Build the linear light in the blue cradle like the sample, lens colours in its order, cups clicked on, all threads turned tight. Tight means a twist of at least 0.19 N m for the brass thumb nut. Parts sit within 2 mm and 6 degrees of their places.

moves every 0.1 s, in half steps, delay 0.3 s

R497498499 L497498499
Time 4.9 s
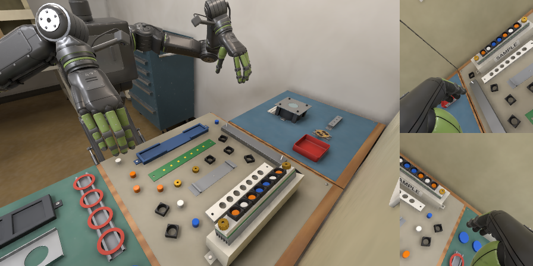C538 R454568337500600500564500423096t515488623i521606624m504606625r487607622l472604602e368551344 L526566422500600500436499577096t515512623i521394624m504394625r487393622l472396602e511565500

hold
R497498502 Li501500500r500511501l500502501
L497496502i502500500m501500500r500542494l502524507
Li502500500m502500500r502563467l506554496
Lr503550448l507560468
Ll505537455
Ll501511465
Ll500500486
Lr500499495l500499494
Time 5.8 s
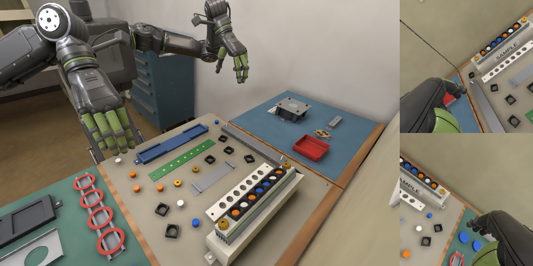C538 R454568337500600500564500423096t515488623i521606624m504606625r487607622l472604602e368551344 L526566422500600500436499577096t515512623i523395624m506394625r489457590l477451597e511565500

Rm500498500
Ri498500500m500481499r500489501l500498501
Ri496500500m500456485r500458494l502476507
Ri495500500m502445462r502437467l506446496
Rm502460457r503450448l507440468
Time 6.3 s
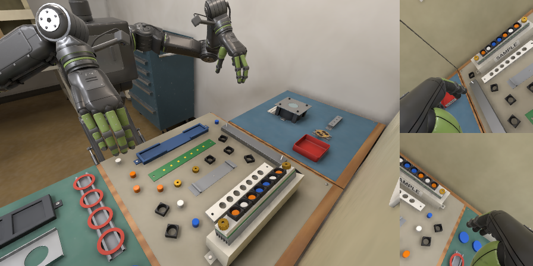C538 R454568337500600500564500423096t515488623i521606624m504606625r487607622l472604602e368551344 L526566422500600500436499577096t515512623i523394624m506394625r490460567l478461560e511565500

Ri498500500m502483470l505463455
Rl501490465
Rm500499494l500500486
Rm500500495r500501495l500501494
R497494499 L497492499
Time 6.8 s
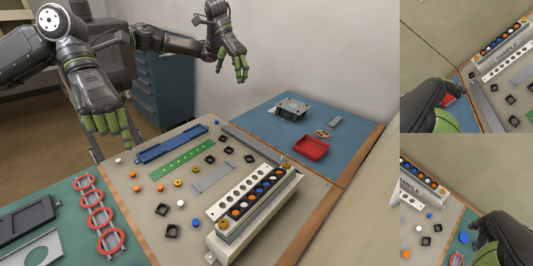C538 R454568337500600500564500423071t515488623i516604624m506544582r490539575l479538576e368551344 L526566422500600500436499577096t515512623i523394624m506394625r490460566l479461560e511565500

R497480499e500484500 L497480499e501482497
R498464501e500466500 L496464500e499466498
R498448501e503454501 L497448502e501454497
R497450502e503456501 L496450500e501456494
R496452500e503458501 L497452499e501460494
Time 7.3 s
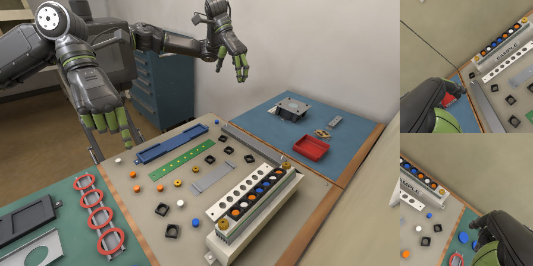C538 R454566337500600500564500423072t515488623i515606624m506543574r490540566l479539560e369549344 L526564422499600501436499577096t515512623i523394624m506394625r490460566l479461560e511564500

R496458500e500462500 L497458499e501462497
R497462499e500464500 L497462499e499464498
R497460499e500462500 L496460500e499462498
R497464499e500462500 L496462500e499462503
R497476502e497474499 L497476502e499472506
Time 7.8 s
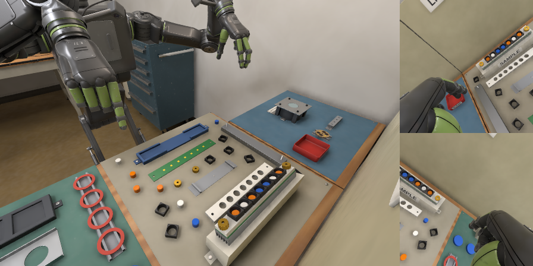C538 R454553337500600500564500423072t515488623i515606624m506543574r490540566l479539560e369537344 L526552422500600500436499577096t515512623i523394624m506394625r490460566l479461560e511552499

hold
hold
R496500500
hold
hold
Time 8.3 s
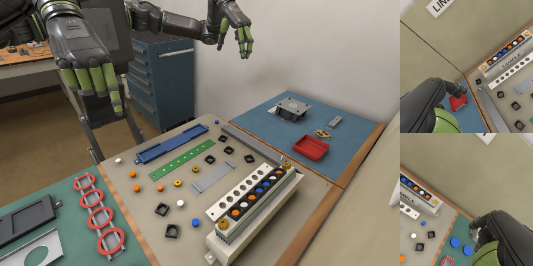C538 R455546337501600500564499423072t515488623i515606624m506543574r490540566l479539560e368529344 L526545422500600500436499577096t515512623i523394624m506394625r490460566l479461560e511544500

L497496499 B502503500
B509512502
B519524504
B528534505
B531538505
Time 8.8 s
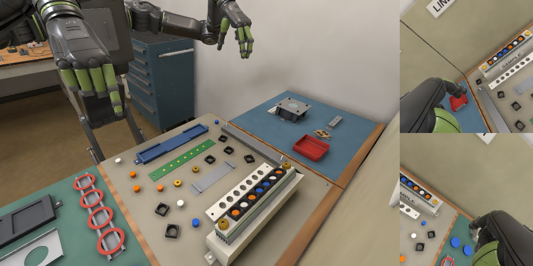C538 R455547337501600500564499423072t515488623i515606624m506543574r490540566l479539560e369530344 L527545422500600501436499577096t515512623i523394624m506394625r490460566l479461560e511544500

B530536505
B523528504
B512514503
hold
hold
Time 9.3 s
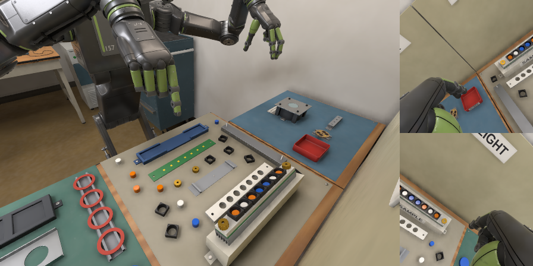C538 R483547339500600500565500424072t515488623i515606624m506543574r490540566l479539560e393530345 L554546425499600501435499576096t515512623i523394624m506394625r490460566l479461560e532544502

hold
hold
hold
hold
hold
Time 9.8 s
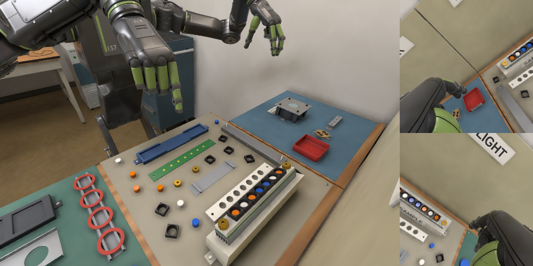C538 R481546339501600500565499424072t515488623i515606624m506543574r490540566l479539560e396530344 L551544426500600500435500576096t515512623i523394624m506394625r490460566l479461560e537544503

hold
hold
hold
E490501
E467505
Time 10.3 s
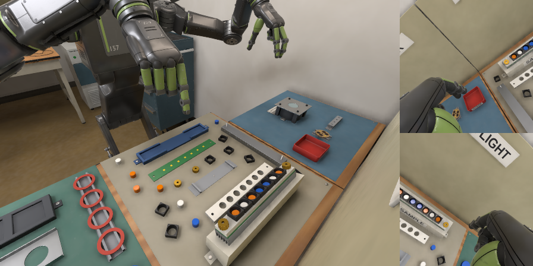C538 R484547339500600500566500425072t515488623i515606624m506543574r490540566l479539560e398530344 L554545426499600500434499575096t515512623i523394624m506394625r490460566l479461560e537544503

E442509
E430511
E440509
R496498501
hold
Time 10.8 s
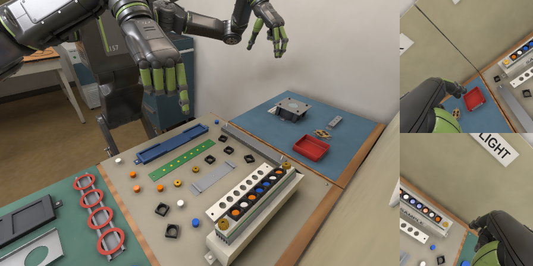C538 R484547339500600500566500425072t515488623i515606624m506543574r490540566l479539560e398530344 L554545426499600501434499575096t515512623i523394624m506394625r490460566l479461560e537544503

hold
hold
L497498500
hold
hold
R497496500t500511501i500489501 L497516495500498500500t500489501i500515501m500512500
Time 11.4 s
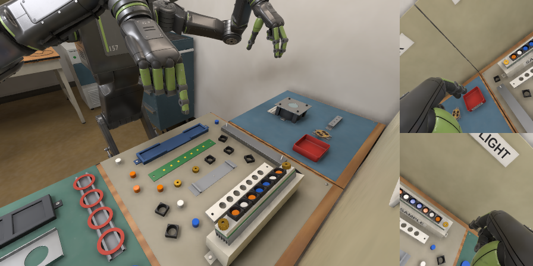C538 R484547339500600500566500425072t515488623i515606624m506543574r490540566l479539560e398530344 L554545426499600500434499575096t515512623i523394624m506394625r490460566l479461560e537544503

L496538489500494500500
R497496500t500513500i500487499 L494554482500482500500t500486501i501512500m500512500
Rt500510496i500487488 L494560479500470500500t500488500i501511500m500512500
Rt500512490i500485483 L494558479500466500500t500488500i500505500m500512500
Rt501512484i501490486 L494556482500464500500t500496500i500505500m500505500
Rt500507488i500497493 L494552485500462497500t500496500i500503500m500504500
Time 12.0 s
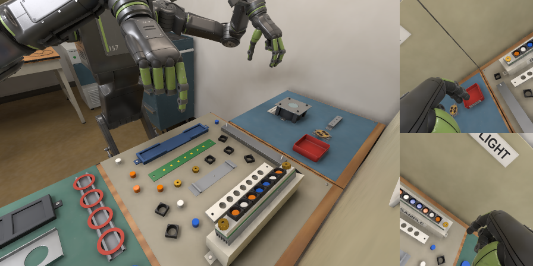C538 R484546339500600500566500425050t515501624i515590624m506543574r490540566l479539560e398530344 L554554423499600500427499569074t515498625i524410625m506407625r490460566l479461560e536548503

Rt500504492i500499498 L496548486500462497500t500496500i500503500
Rt499503498i500498499 L496546486500464500500t501480498i499509499m500510498r500500498l500500498
Rt500507499i501492498m500500497r500500497l500500498 L496544483500464500500t500495500i500503500m500503500r500500499l500500499
Rt500502500i500498500m500500499r500500499l500500499 L497542485500464500500t500504500i500498500m500499500r500500501l501500500
Rt501499499i500503501m500500501l501500500 L496542486500464500500r500500501
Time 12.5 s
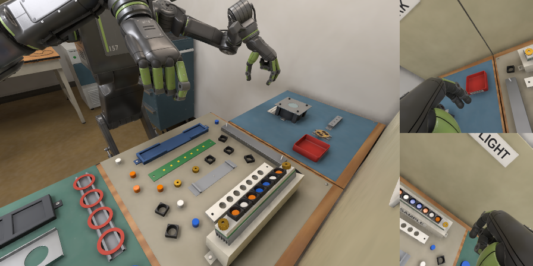C538 R484546339500600500566500425030t516516608i516577607m506543574r490540566l479539560e398530344 L554569418500600500408500540054t515488624i524419625m506418625r490460566l479461560e534555497

Rr500500501 L496542486500464500500l500500501
Rr500500501l500500501 L496542486501464498500
L496542489501464498500e488514461
L498542487500462500500e493504465
L499542486500464500500e499492467
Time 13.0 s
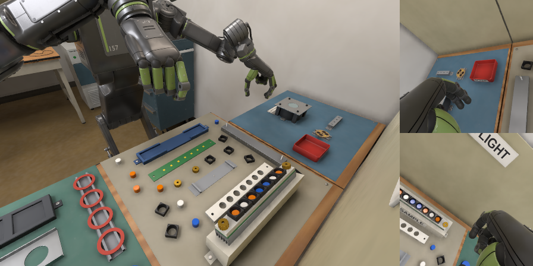C538 R484546339500600500566500425028t516517607i516577608m506543574r490540565l479539559e398530344 L553582414499600500400499506054t515488624i524419625m506419625r490460566l479461559e531562488

L496544486500464500500e502482467
L496546486500462500500e500482466
L497546485500464500500e495490462
L497550485500464500500e488500458
L497552485498464499500e482510456
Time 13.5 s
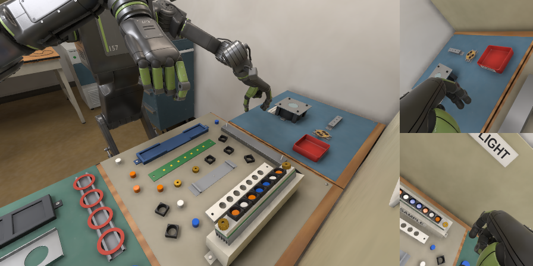C538 R484546339500600500566500425028t517517607i516577608m506543574r490540566l478539560e398529344 L553594410499600500404500472054t515488624i524418625m506419625r490460566l478461560e530562479

L496558483498464499500e475518452
L496562483500466500500
L498554487500478500500
L496544492500490500500
L497526497
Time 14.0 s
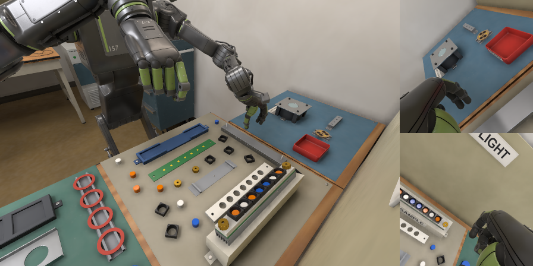C538 R484547339500600500566500425028t517517607i516577608m506543574r490540566l478539560e398530344 L553610405500600500419500441054t515488624i524418625m506419625r490460566l478461560e526563468

hold
L499496502498500499500
hold
hold
hold
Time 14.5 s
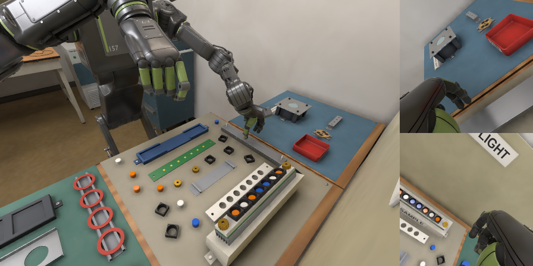C538 R484546339501600500566500425028t517517607i516577608m506543574r490540566l478539560e398530344 L553618403499600500424500435054t515488624i524418625m506419625r490460566l478461560e522567463

hold
R497496503
L499496502
R497496503
L499496502
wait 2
L502508501
L503522500
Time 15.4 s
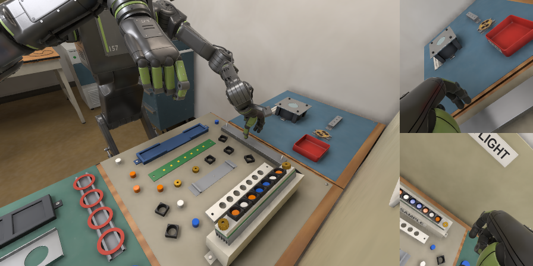C538 R484546339501600500566500425028t517517607i516577608m506543574r490540566l478539560e398529344 L553618403500600500424500435054t515488624i524418625m506419625r490460566l478461560e522567463

L501534498
L500540500
L499538502
L499528502t500493500i500506500m500506500
L499514502t500488500i500512500m500512500
L499504502t500496500i500502500m500501500
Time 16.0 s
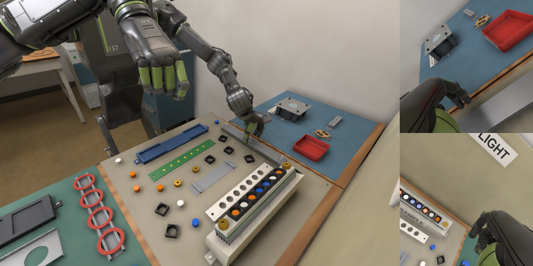C538 R484546339501600500566500425028t517517607i516577608m506543574r490540566l478539560e398529344 L554625403500600500424500435054t515488624i524418625m506419625r490460566l478461560e520569462

L499500502t501484497i499507499m500506498r500500498l501500498
Lt503469491i499513497m500512496r500500497
Lt504460485i498519495m500518494r500500497l501500497
L500496503r500500497
L497486503t504460484i498521495m499519494r500500497l501500497
